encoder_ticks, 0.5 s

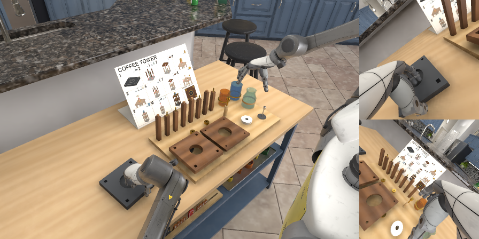R joints 17 139 -49 119 -31 17 154, 445 -503 232, 0 0 -100, 100 0 0, 104, tips 9 -10 133, 25 112 135, 7 113 135, -11 113 131. L joints 44 34 -53 120 24 -93 65, 603 75 30, 0 0 -100, -99 13 0, 60, tips 12 -13 134, 25 -89 135, 7 -89 135, -11 -44 70. Torso joints 626. Base. Camera 186 463 836, 42 -64 -65, -83 -56 2
2236,3629,1488,3399,1698,2238,3795,104,9,-10,133,25,112,135,7,113,135,-11,113,131,2543,2431,1442,3411,2317,993,2786,60,12,-13,134,25,-89,135,7,-89,135,-11,-44,70,626,0,0,2048

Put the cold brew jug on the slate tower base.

2232,3629,1487,3401,1706,2232,3785,104,9,-10,133,25,112,135,7,113,135,-11,113,131,2544,2436,1437,3411,2318,998,2791,60,13,-12,134,25,-89,135,7,-89,135,-11,-44,71,642,0,0,2048
